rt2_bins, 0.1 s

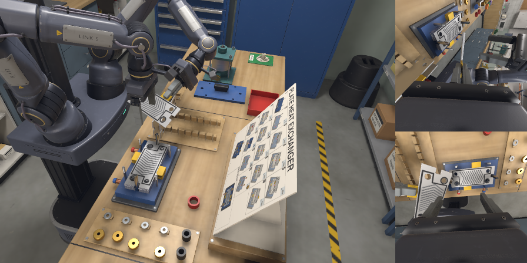R 379 -152 239, 0 0 -100, 0 -100 0, 92. L 404 -21 209, -42 -77 -49, -23 -43 87, 3. Base. Camera 668 -753 756, -15 72 -67, 97 24 4

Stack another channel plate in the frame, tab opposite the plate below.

0 128 135 129 128 128 128 41 130 124 128 112 134 145 255 128 128 128
